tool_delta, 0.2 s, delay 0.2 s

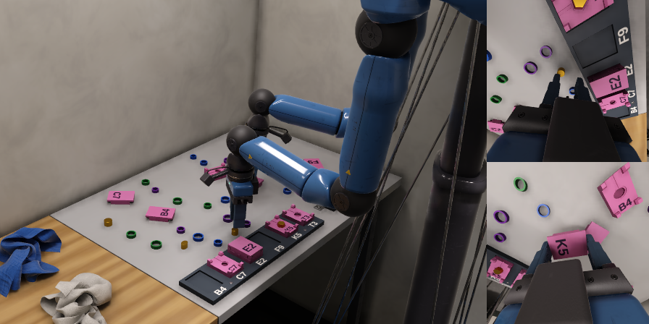R 59 901 1655, -12 99 -1, -15 -1 99, 68. L 32 909 1424, 0 100 0, 22 0 -98, 31. Base. Camera 966, 2 46 89, 100 -5 0

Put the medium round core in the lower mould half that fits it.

R468383496506500453497 L499485512500501512500 B500500500
